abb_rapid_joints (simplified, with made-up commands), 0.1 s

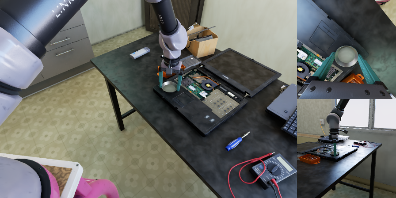R joints 25 64 -1 84 -8 37 -25, 805 -369 44, 0 0 -100, 18 98 0, 72. Camera 197 -368 618, 67 11 -74, 13 -99 -3
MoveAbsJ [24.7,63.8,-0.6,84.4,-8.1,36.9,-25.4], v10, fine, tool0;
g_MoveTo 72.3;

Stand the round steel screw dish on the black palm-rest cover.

MoveAbsJ [24.9,63.7,-0.5,84.8,-7.9,36.0,-25.3], v20, fine, tool0;
g_MoveTo 80.0;
